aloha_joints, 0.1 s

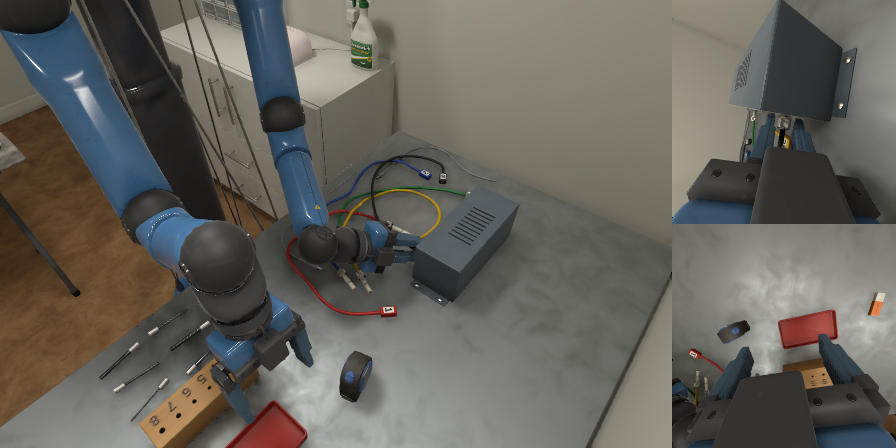R joints 11 31 94 0 -112 -6, 618 -316 988, 22 -4 -98, -7 -100 2, 94. L joints -36 23 58 -65 -89 23, 583 104 851, 49 77 -41, -2 -46 -89, 26. Torso joints 685. Base. Camera 868 -449 1553, -47 52 -71, 77 63 -5
[-0.623, 0.403, 1.011, -1.142, -1.553, 0.400, 0.28, 0.184, 0.534, 1.645, 0.000, -1.957, -0.113, 1.00, 0.685, 0.000, 0.000, 0.000]

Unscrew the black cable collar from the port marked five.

[-0.645, 0.477, 0.788, -1.274, -1.585, 0.464, 0.28, 0.184, 0.534, 1.644, 0.000, -1.957, -0.113, 1.00, 0.685, 0.000, 0.000, 0.000]
